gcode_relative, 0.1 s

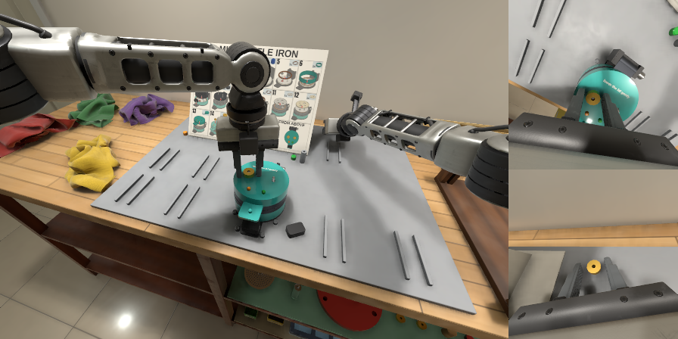R 754 -264 27, 79 0 -62, 0 -100 0, 40. L 449 20 107, 0 0 -100, 10 -100 0, 32. Base. Head 1 42. Camera 124 2 404, 74 1 -67, 2 -100 0

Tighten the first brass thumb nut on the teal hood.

T2 G91 G1 X0.0 Y0.0 Z0.0 A0.0 B0.0 C12.7 S31.9
